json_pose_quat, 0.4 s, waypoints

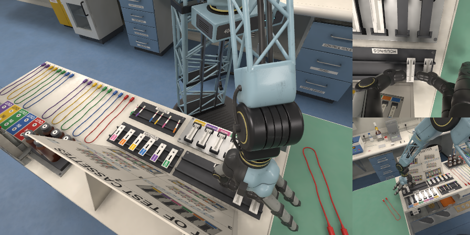R 694 -325 27, 5 3 -100, 80 60 5, 20, tips 0 -23 158, 30 122 159, 0 21 160, -30 125 156. Camera 818 -538 565, -62 22 -75, 40 92 -5
{"arm": {"position": [0.694, -0.325, 0.027], "rotation": [0.014, 0.447, 0.894, 0.024], "gripper": 0.020, "thumb": [0.000, -0.023, 0.158], "index": [0.030, 0.122, 0.159], "middle": [0.000, 0.021, 0.160], "ring": [-0.030, 0.125, 0.156]}}

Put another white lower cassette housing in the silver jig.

{"arm": {"position": [0.694, -0.325, 0.018], "index": [0.030, 0.126, 0.156], "middle": [0.000, 0.020, 0.160], "ring": [-0.030, 0.125, 0.157]}}
